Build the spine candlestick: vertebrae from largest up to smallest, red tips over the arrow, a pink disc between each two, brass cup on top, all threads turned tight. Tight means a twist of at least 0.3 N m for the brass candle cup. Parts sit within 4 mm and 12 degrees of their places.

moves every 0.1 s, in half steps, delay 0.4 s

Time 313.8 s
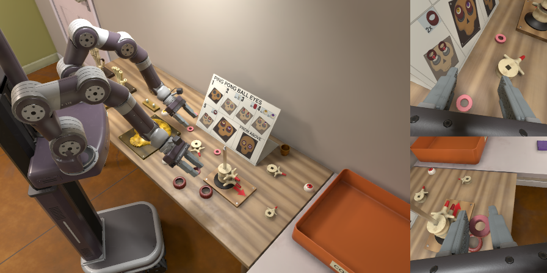C546 R486720425574558466458500409031e415627429 L472754522566563459447501415063e411654535

R490484505 L519500451500522500500
L512498465500514500500
L506498483
L500498496500502500500
hold
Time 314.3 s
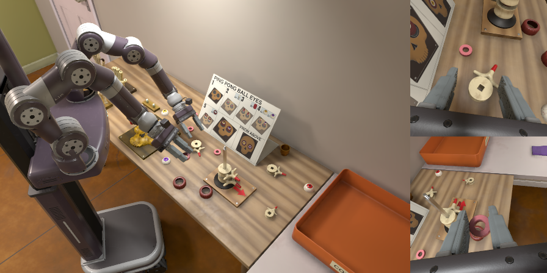C546 R478707431573559466458500409031e407614430 L479755502550564442424500435063e420656527

hold
hold
hold
L496512500500502500500
L492526497500504500500
L489540498500504500500
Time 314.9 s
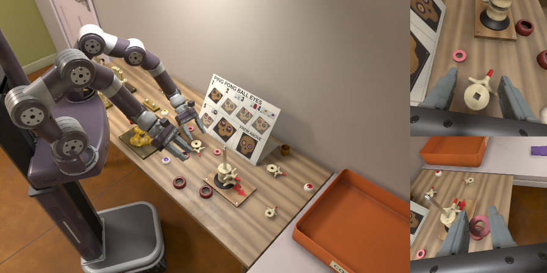C546 R478707431573559466457500410031e407614430 L480755499547564439421500439063e422657525

L491546499500504500500
L493544500
L496538500
L496528500
L497518501
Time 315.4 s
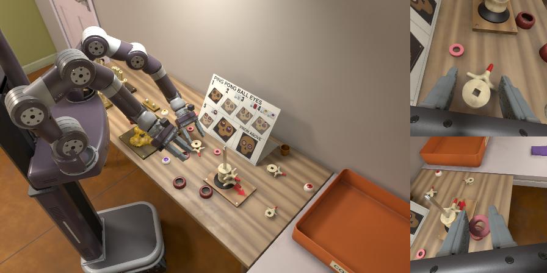C546 R478707431573559466458500409031e407614430 L479762498545564438419500441063e423662526

L497508501
hold
L498498499
hold
L498498499500500500495
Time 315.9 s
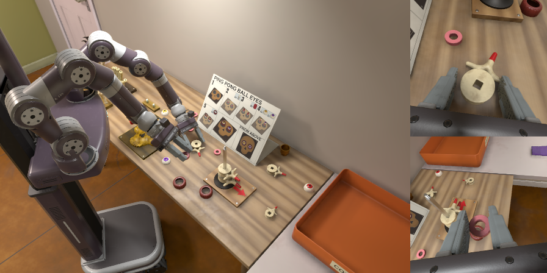C546 R478707431573559466457500409031e407614430 L479770498545564438419500442063e424671527

hold
L498498499500500500495
hold
L498498499500500500495
hold
L500498500501500498495
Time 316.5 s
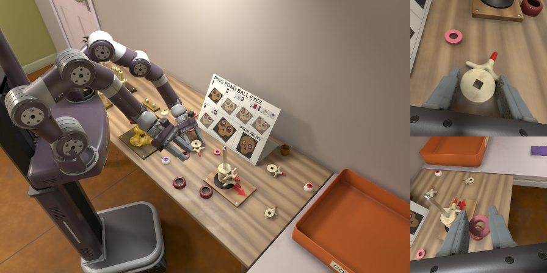C546 R478707431573559466457500409031e407614430 L478770498545564438419500442053e424671527

hold
L498496499500500500495
R500500500 L498482499
R501500498 L501464498
R499500497500498500500 L506442494498496499500
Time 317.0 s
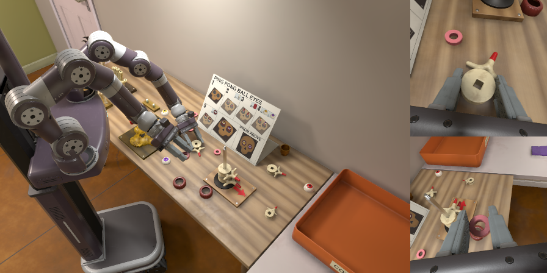C546 R478707431573559466457500409031e407614430 L479770498545564438419500442049e424671526

L512422489498492499500
L524410477500486500500
L533408469500482500500
L540406466498478499500
L540406466498478499500
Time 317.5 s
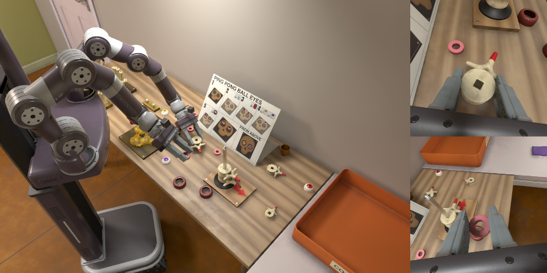C546 R479707431574559466458500409031e407614430 L480761498547564439420500440049e423664526

L540406466498478499500
Re511494509 L540408466500476500500e488464478
L541406464500476500500
L538408465500476500500
L533416469498478499500
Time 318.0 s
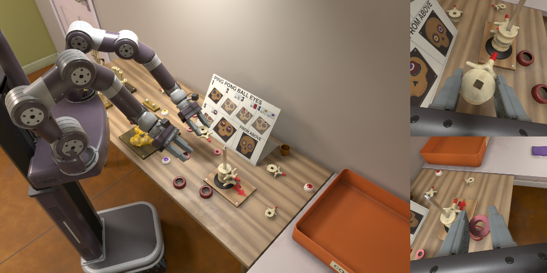C546 R479707431574559466458500409031e407614430 L489737490557564449433500426049e419643516

L530426474498482499500
L521446482500486500500
L514464490500490500500
L506482494
L501492498
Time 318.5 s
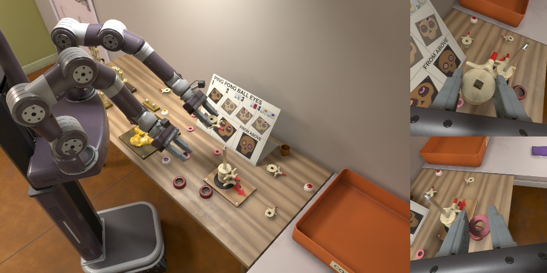C546 R479707431574559466458500409031e409613431 L500714481567564462451500413049e413629506

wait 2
R497498501
hold
R496498502
hold
L496498500
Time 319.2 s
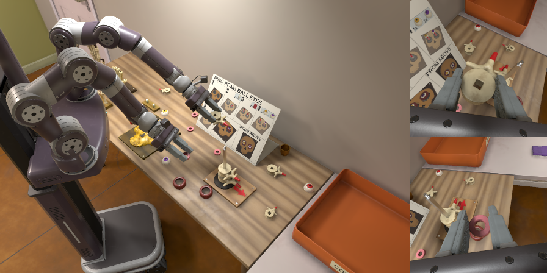C546 R479707431574559466458500409031e408613431 L503707479569564466456500410049e412624503

hold
hold
B500499501
B500495508
B499486520
B499475535
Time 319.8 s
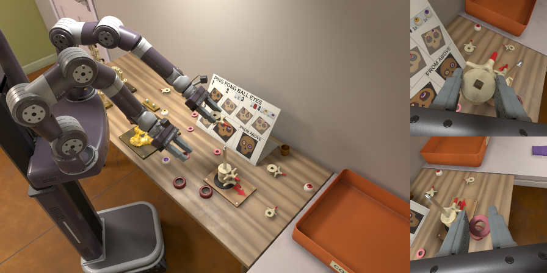C546 R478707431574559466458500409031e408613431 L503707479569564466456500410049e412624503

B499465548
B499458559
L500498496 B500453567
B500449572
B500448573
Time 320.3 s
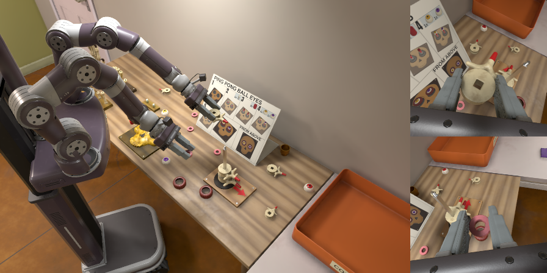C546 R481707434576558472465500406031e411613429 L502707483571564471463500407049e410624500

B500450572
R498498499 B500454566
B500459558
B499466548
B499476535
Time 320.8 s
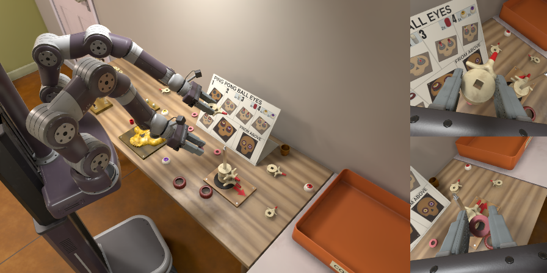C546 R492707440581559492490500400031e425613418 L499707493576564491488500401049e406624487

B499486520
hold
hold
hold
hold
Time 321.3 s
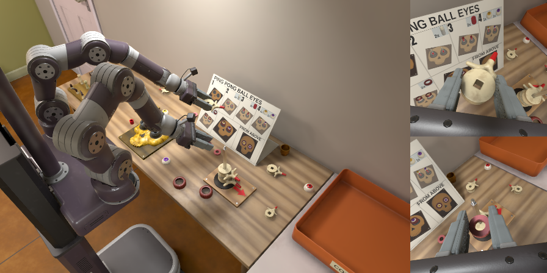C546 R499707446581559507509500400031e437613412 L496707500576564505506500400049e405624477

hold
hold
hold
hold
R500498500500500504500
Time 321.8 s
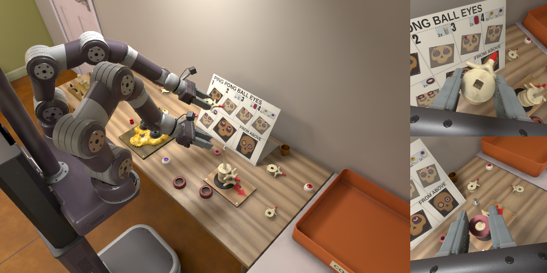C546 R498707447581559507509500400031e438613412 L495707501577564505507500400049e405624476

R504498500499500509500
R509500501498500511500e515484507 Le500502500
R511500502499502513500
R508498503500502512500
R504498500500500507500
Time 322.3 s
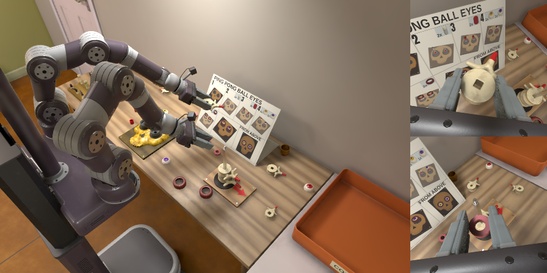C546 R499707447579561507509500400031e438613412 L495707500577564505507500400049e405624476

R501498498500500504500
hold
hold
hold
R512500503
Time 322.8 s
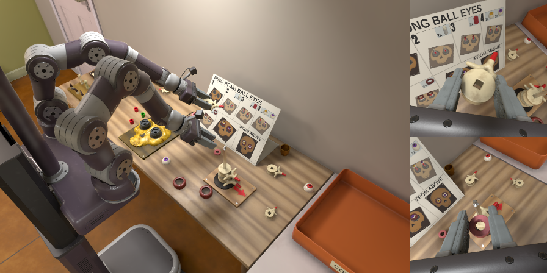C546 R502708447573568506508500400031e441609412 L496707500577564505507500400049e405624476

R529504506
R544508509
R552510511
R544508509
R529506506
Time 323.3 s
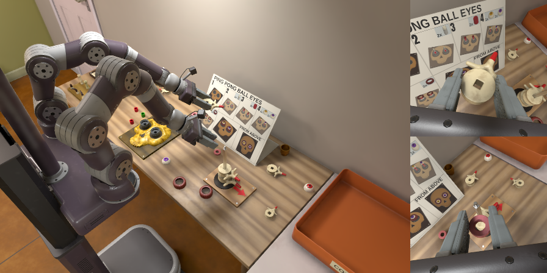C546 R504708447573568506508500400031e442609413 L495707500577564505507500400049e405624476

R512512503501498498500
R503520499
R498522499
R498520499
R497512498
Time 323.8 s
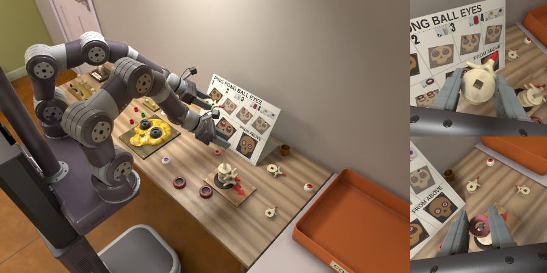C546 R515711450573568506508500400031e449613416 L496707500577564505507500400049e404624476

hold
hold
hold
R498516499
R498538499
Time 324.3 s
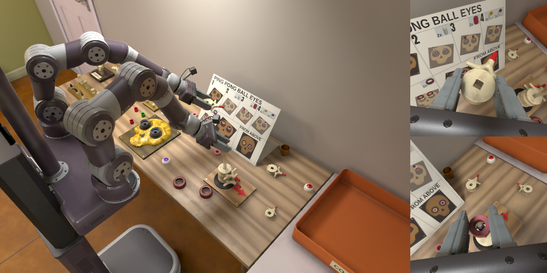C546 R515716450573568506509500400031e450618418 L496707500577564505507500400049e404624476

R497564501
R497580498
R497586498
R497582498502500501500
R497566498
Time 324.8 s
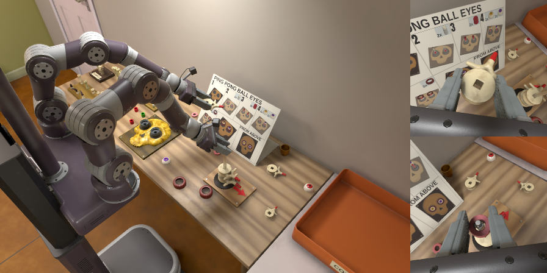C546 R515722450573568506509500400031e451621419 L496707500577564505507500400049e404624476

R497546498
R497530498
R497522498
hold
R497502498500500500514
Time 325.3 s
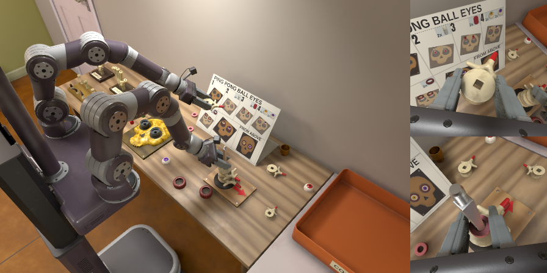C546 R515743450573568506509500400031e456638425 L496707500577564505507500400049e404624476

R497502498499500502500
hold
hold
hold
R498500499
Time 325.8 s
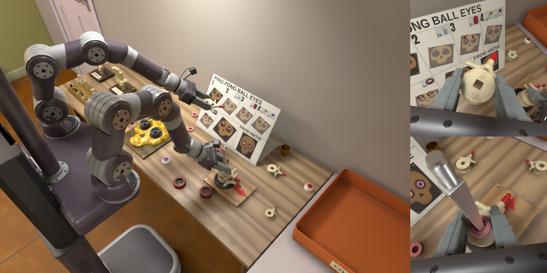C546 R515747450573568507509500400045e457643427 L496707500577564505507500400049e404624476

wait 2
R487488499 L490498513500496500500
R472476496 L480498528500494500500
R459462498 L467496545500490500500
R450456502500498500500 L455496561500484500500
R451466519501492498500 L446496575501480498500
R455482543499486497500 L444500583500480500500
R457498570499480497500 L443500587500478500500
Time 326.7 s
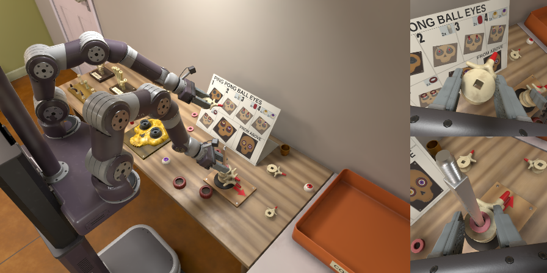C546 R513745450573568506509500400045e455640426 L494708503576564507509500400049e403624477

R458510590502474497500 L443500587502478501500
R459516597502470497500 L442498586502478501500
R459518600502468497500 L442496586500478500500
R459522600502468497500 L441496583500478500500
R461522601502468497500 L442498582502478501500
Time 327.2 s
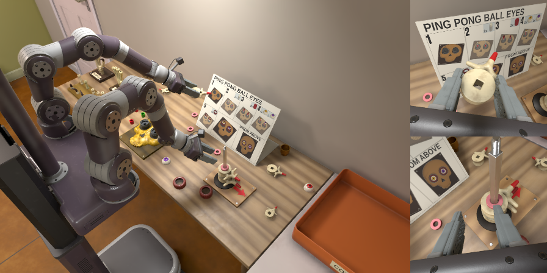C546 R500738458573567513518500402045e447635429 L481707523574564519525499403049e397623482

R461522601504468498500 L448498576502480501500
R463522602504468498500 L455498564500484500500
R461522601504468498500 L467498545500488500500
R459522600504466498500 L480496528503492499500
R459522600507466497500 L491496511
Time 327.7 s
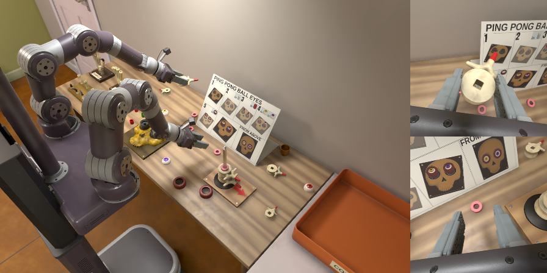C546 R489744485569564534544499410045e441644438 L466708547569564533544500410049e391623490

R460522598506468499500 L497496501500498500500
R464520588504470498500
R469516577504474498500
R477510556504480500500
R484506537504486500500
